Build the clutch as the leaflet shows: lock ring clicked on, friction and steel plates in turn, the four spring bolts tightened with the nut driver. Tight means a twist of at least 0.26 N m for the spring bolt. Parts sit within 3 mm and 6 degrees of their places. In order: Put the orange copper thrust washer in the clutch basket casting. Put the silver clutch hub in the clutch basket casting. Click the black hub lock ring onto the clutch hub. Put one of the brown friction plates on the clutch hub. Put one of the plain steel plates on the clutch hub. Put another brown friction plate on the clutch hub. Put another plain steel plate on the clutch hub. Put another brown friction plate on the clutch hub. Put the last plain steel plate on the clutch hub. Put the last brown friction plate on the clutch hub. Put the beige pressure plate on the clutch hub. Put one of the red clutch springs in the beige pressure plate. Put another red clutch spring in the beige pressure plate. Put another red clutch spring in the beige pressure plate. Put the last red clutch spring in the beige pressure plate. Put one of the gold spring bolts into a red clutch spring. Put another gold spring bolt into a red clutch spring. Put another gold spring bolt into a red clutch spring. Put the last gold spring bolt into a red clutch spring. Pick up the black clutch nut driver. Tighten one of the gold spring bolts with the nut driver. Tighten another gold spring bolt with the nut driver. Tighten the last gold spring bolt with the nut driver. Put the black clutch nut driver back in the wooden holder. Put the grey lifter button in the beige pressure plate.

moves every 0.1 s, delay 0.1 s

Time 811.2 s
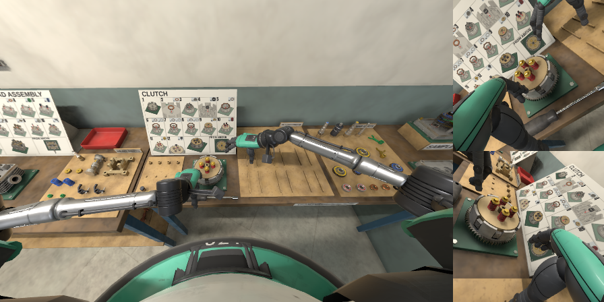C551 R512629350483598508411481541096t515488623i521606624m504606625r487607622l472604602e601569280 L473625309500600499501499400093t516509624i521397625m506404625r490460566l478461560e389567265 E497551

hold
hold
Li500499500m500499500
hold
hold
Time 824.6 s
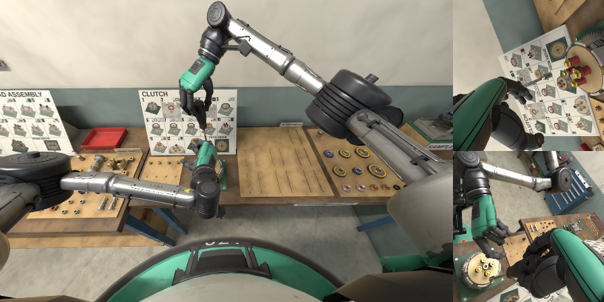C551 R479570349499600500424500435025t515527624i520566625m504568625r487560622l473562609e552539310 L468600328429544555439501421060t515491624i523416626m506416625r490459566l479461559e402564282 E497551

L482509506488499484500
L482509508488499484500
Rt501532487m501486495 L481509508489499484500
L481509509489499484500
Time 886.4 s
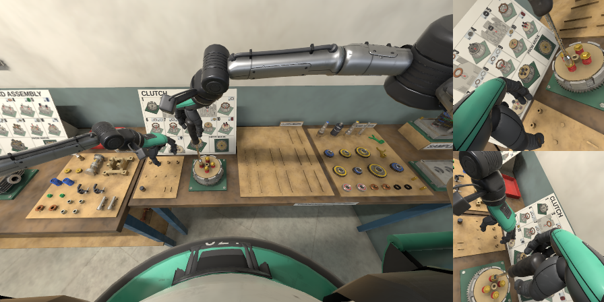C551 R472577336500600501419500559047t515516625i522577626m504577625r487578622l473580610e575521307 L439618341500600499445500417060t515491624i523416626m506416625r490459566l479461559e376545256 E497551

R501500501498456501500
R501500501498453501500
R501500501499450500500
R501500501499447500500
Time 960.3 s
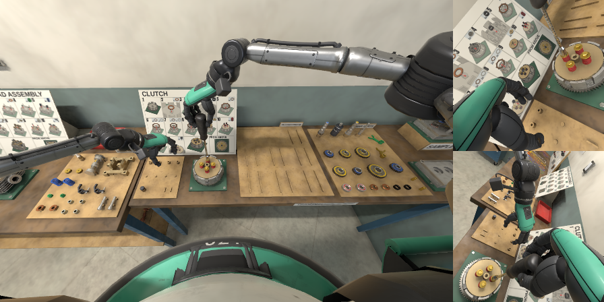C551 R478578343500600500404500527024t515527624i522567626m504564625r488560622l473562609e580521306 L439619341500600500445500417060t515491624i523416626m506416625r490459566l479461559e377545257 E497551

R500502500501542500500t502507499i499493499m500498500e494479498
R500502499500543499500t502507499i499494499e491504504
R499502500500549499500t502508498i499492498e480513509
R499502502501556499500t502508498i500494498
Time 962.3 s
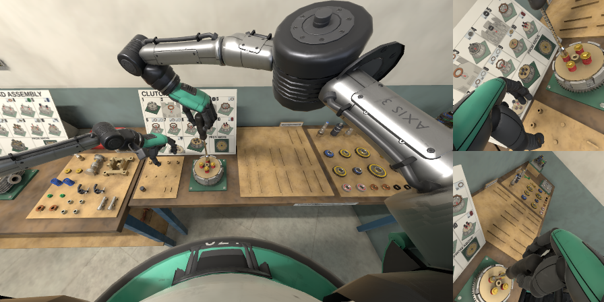C551 R478578343500600500600500503025t515526624i521567626m504564625r488560622l473562609e527519304 L439618341500600499445500417060t515491624i523416626m506416625r490459566l479461559e376545256 E497551

Rt500501500i500501500m500501500
Rt500499500i499502500m500502500r500502500l500502500
Rt500499500i499502500m500502500r500503500l500503500
Rt500498500i500502500m500503500r500504500l500504500
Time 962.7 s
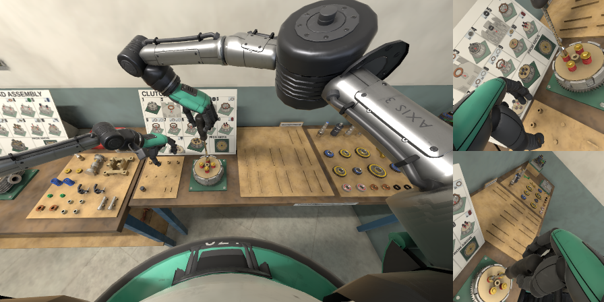C551 R478578343500600500600501503027t515525625i521568626m504565625r488560622l473562609e527519305 L439618341500600500445500417060t515491624i523416626m506416625r490459566l479461559e377545256 E497551

Rt500496500i500505500m500505500r500506500l500506500
Rt500497500i500504500m500505500r500510500l500509500
Rt500499500i500502500
hold
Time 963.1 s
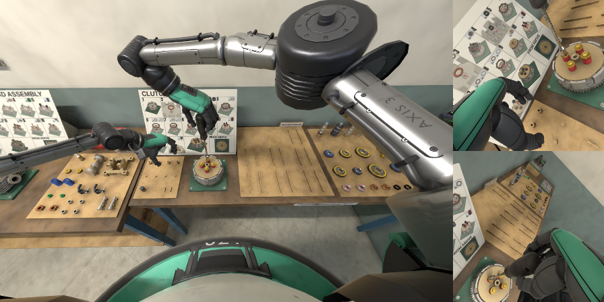C551 R478578343500600500600500503035t515521625i521572626m504570625r488567622l472569609e527519305 L439618341500600499445500417060t515491624i523416626m506416625r490459566l479461559e377545256 E497551

R500499500500497499500t500499500m500501500r500502500l500503500
R501500501500478499500t500495500i500505499m500506500r500506500l500506500e515500505
R501501501500455500500e534504512
R500500501500443501500
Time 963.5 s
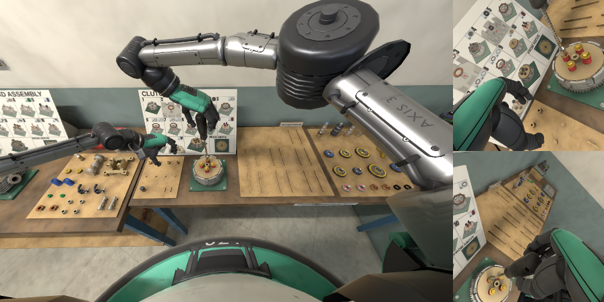C551 R478578343501600500599500516038t515520625i521573626m504573625r488574622l472576609e530519305 L439618341500600499445500417060t515491624i523416626m506416625r490459566l479461559e377545256 E497551

R500499501499440501500e544486507
R501500501499440500500
R500500500499440500500
R499500499499440501500
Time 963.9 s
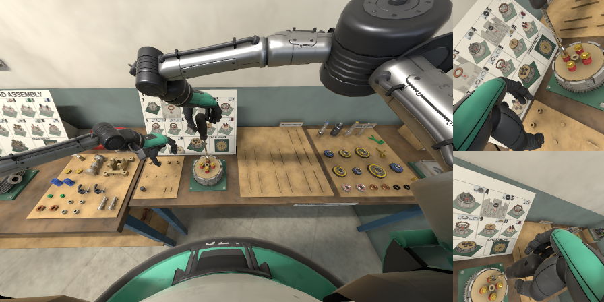C551 R478578344500600500552500586046t515517625i521578625m504577625r488578622l472579609e548516309 L439619341500600500445500417060t515491624i523416626m506416625r490459566l479461559e376545257 E497551

R499500500499441501500
R500501500499442501500e549506493
R501501499499442501500
R501500499499447501500
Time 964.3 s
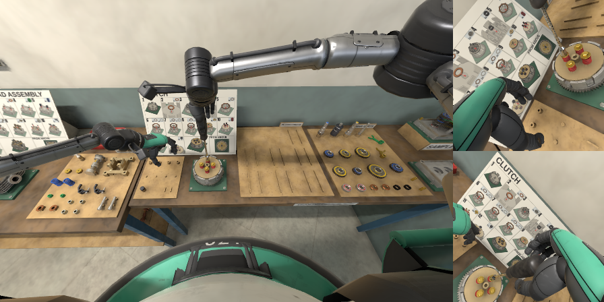C551 R478578343501600500467501594046t515517625i521578625m504577625r488578622l472579609e570517308 L439619341500600499445500417060t515491624i523416626m506416625r490459566l479461559e377545256 E497551

R500499500499453502500
R500500500499457502500
R500500500499458501500
R500500500498457501500
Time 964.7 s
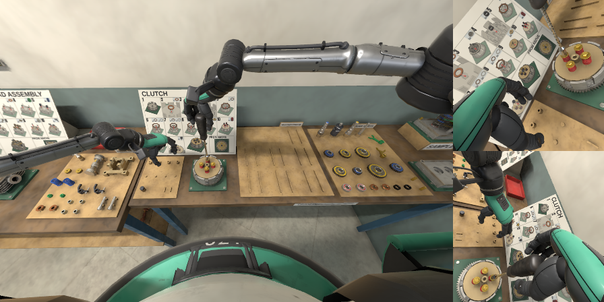C551 R478578343501600501413500549046t515517625i521578625m504577625r488578622l472579609e580522306 L439618341500600500445500417060t515491624i523416626m506416625r490459566l479461559e376545256 E497551

R500500500498455501500e485538506
R500500500499450501500
R501501500499445500500
R501499500499441500500
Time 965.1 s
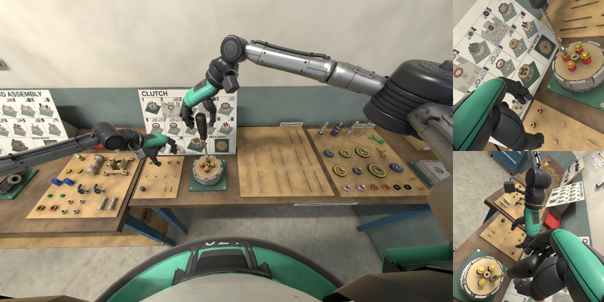C551 R478578343500600501403500474046t515517625i521578625m504577625r488578622l472579609e569536309 L439618341500600499445500417060t515491624i523416626m506416625r490459566l479461559e376545256 E497551

R500499500499440500500t500505500i500497500m500497500r500496500l500495500e437494507
R500498500499440500500i500496500m500495500r500495500
R500497500499445499500t500507500i500493500m500492500r500492500l500494500e431481494
R500498499499466499500t500505500i500489500m500490500l500494500
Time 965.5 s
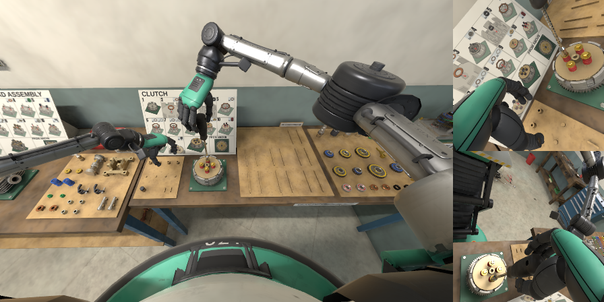C551 R479578343499600501448500415041t515520625i521575625m504575625r488575622l472576609e550535310 L439619341500600500445500417060t515491624i523416626m506416625r490459566l479461559e377545256 E497551

Rt500505500i500494501m500495500r500494500l500494500
Rt500504500i500496500m500495500r500495500l500495500
R502500501501505499500t501508498i500498499m500499499r500494500l500495500
R501501500501524499500t502521494i500490497m500495498
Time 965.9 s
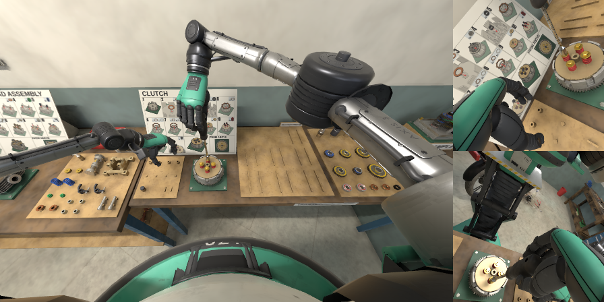C551 R479578343499600499476499403029t515524625i521568626m504568626r488568622l472569609e539532309 L439618341500600499445500417060t515491624i523416626m506416625r490459566l479461559e377545256 E497551

R500501499501543499500t503533487i500484494m500492496e556504506
R501500499500552500500t504533486i499482494m500490496
R501501499500554500500t504533486i499480493m501488496r500498500l500498500e561500497
R500501499500555501500t504532487
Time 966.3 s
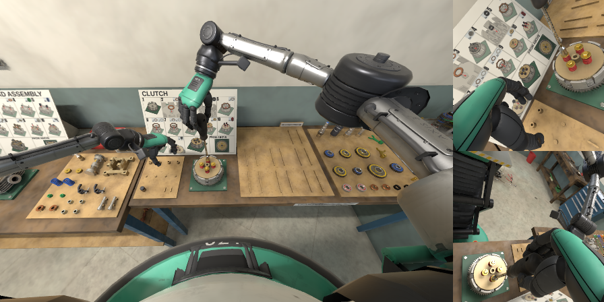C551 R479578343501600501431501428025t515528624i521568625m504568625r488564622l472566609e557533311 L439619341500600500445500417060t515491624i523416626m506416625r490459566l479461559e377545256 E497551

R500501499500555501500e549487490
R500501499500552501500t504530488i499480494
R499501499501549500500t504526491i499482495m500489497
R499501500501546500500t503524492i499484496m500490497
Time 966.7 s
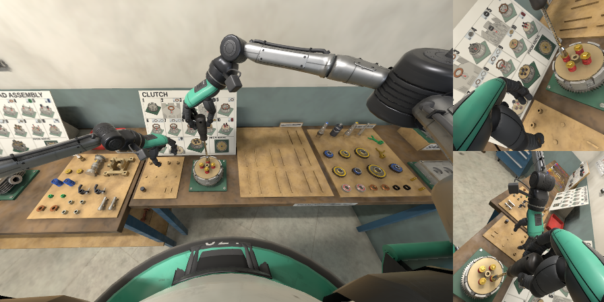C551 R478579343500600500400500506025t515528624i522568625m504568625r488562622l472564609e579527307 L439619341500600500445500417060t515491624i523416626m506416625r490459566l479461559e377546257 E497551

R500501500500544500500t503522493i499485496e504472495
R500501500500544500500t503520493i498486496m501492497e496478498
R499501500501546499500t503519495i499487497m501492498
R499501501501547499500t503517495i499488497m501493498
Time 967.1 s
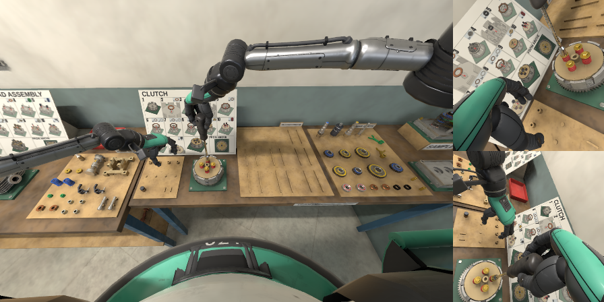C551 R478577343500600499419500558026t515527624i522568625m504567625r488562622l472564609e579518305 L439619341500600499444499417060t515491624i523416626m506416625r490459566l479461559e377545257 E497551

R499501501501550499500t502519495m500493498
R499501501501553499500e460490507
R499501501501554499500
R499500501501554499500t503521494i499488497e450496504
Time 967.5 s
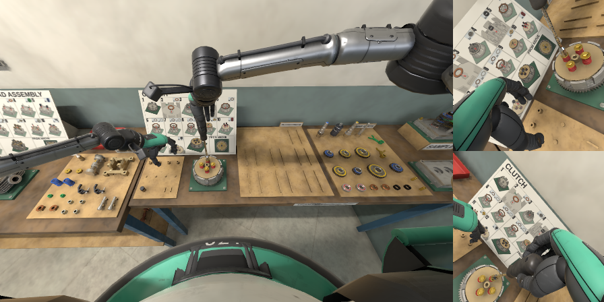C551 R477578343499600500478500598026t515526624i522568625m504567625r488562622l472564609e568514307 L439619341500600499445500417060t515491624i523416626m506416625r490459566l479461559e376545257 E497551

R500500501500554499500
R500500501500551498500
R500500500500533498500t503519494
R500500499
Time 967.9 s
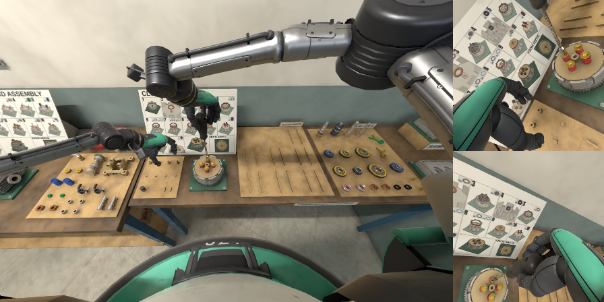C551 R478578343499600500552501585026t515527624i521568625m504567625r488562622l472564609e548514309 L439618341500600499445500417060t515491624i523416626m506416625r490459566l479461559e377545256 E497551

hold
R501500499500500500500
hold
Rt502520494i499487496
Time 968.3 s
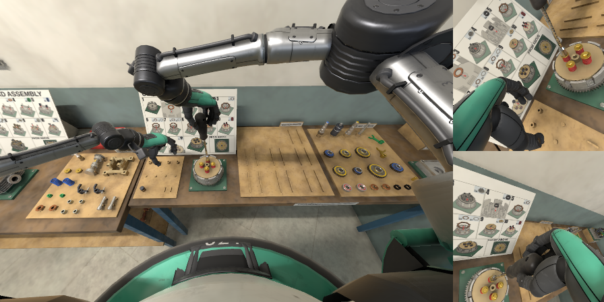C551 R477578343500600500561500579026t516527624i521568625m504567625r488562622l472564609e545515309 L439618341500600500445500417060t515491624i523416626m506416625r490459566l479461559e376545256 E497551

R501500500
R502500499t501515496i499490497m501494498
R502500499t501505499i500497500m500498500
Rt500499500i500501500m500501500r500501500l500501500
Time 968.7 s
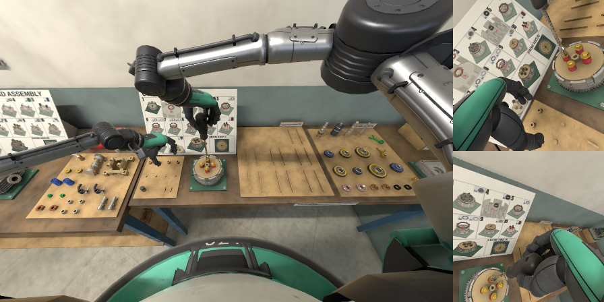C551 R478578343500600500561500579026t515527624i521568625m504567625r488562622l472564609e546515308 L439618341500600499445500417060t515491624i523416626m506416625r490459566l479461559e377545256 E497551

R501500500t500499500i500501500r500502500l500502500
Rt500498500i500502500m500502500r500503500l500503500
Rt500498500i500502500m500503500r500503500l500503500
Rt500497500i500504500m500504500r500503500l500503500
